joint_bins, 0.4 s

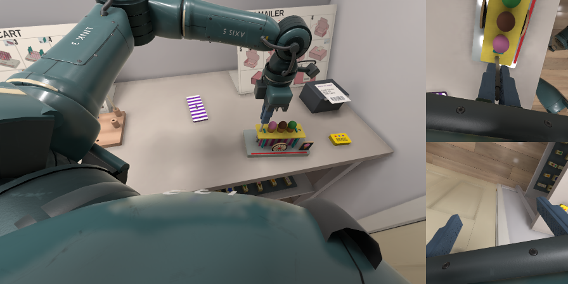R joints 151 70 -117 113 -60 111 -119, 331 -335 1143, 0 0 -100, 30 95 0, 110. L joints 99 27 -101 94 -82 82 6, 474 90 928, 0 -1 -100, -86 -51 0, 7. Torso joints 357. Base. Head 31 53. Camera 93 38 1277, 52 31 -80, 51 -86 0

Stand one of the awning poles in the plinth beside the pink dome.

128 128 128 128 128 128 128 255 123 128 125 128 124 123 128 0 128 128 128 128 128 128
